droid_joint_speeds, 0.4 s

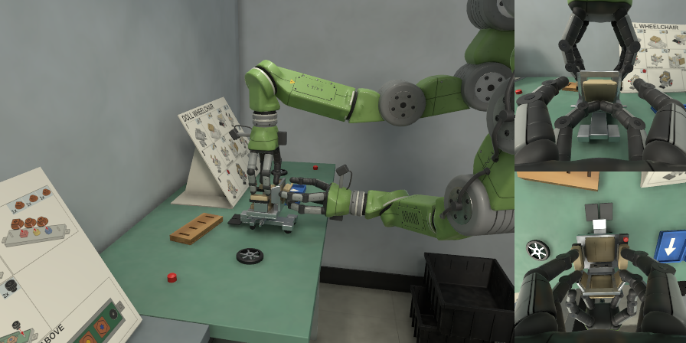R joints -11 6 59 40 131 133 -131, 563 -103 915, 0 0 -100, 5 -100 0, 61, tips 19 -39 147, 18 38 147, -18 39 147, -18 -38 147. L joints -62 0 15 58 -78 -79 -139, 501 -108 893, 100 5 4, 5 -100 -1, 94, tips 18 56 146, 18 -54 147, -18 -5 140, -18 5 140. Torso joints 740. Base. Camera 254 813 1245, 32 -90 -29, -94 -34 -1

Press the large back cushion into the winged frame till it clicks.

[0.00, 0.00, 0.06, -0.02, -0.04, 0.06, -0.04, 0.51, 0.000, 0.000, 0.000, 0.000, 0.000, 0.000, 0.000, 0.000, 0.000, 0.000, 0.000, 0.000, -0.02, -0.07, 0.04, 0.14, 0.05, 0.00, -0.12, 0.27, 0.000, -0.003, 0.000, 0.000, 0.000, 0.000, 0.000, 0.000, 0.000, 0.000, 0.000, 0.000, -0.019, 0.000, 0.000, 0.000]
